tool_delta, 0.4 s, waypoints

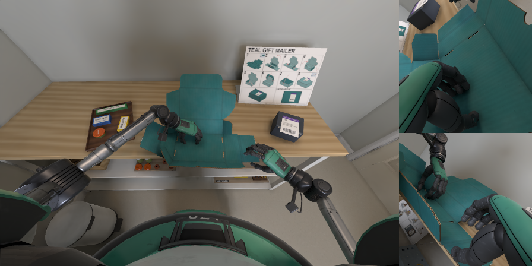R 212 513 248, -49 71 50, -49 -70 52, 45, tips 15 17 124, 21 76 125, 4 77 125, -12 77 122, -27 80 109. L -45 544 352, 1 100 0, -100 1 -4, 41, tips 16 -20 124, 21 -76 125, 4 -76 125, -12 -77 122, -28 -80 110. Base. Head 2 50. Camera 561, 0 80 60, 100 0 0

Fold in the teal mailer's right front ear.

R537481500499500500500t500500500i500500500m500500500r500500500l500500500 L502501509501501500503t500503501i500500500m500500500r500500500l500500500 B500500500
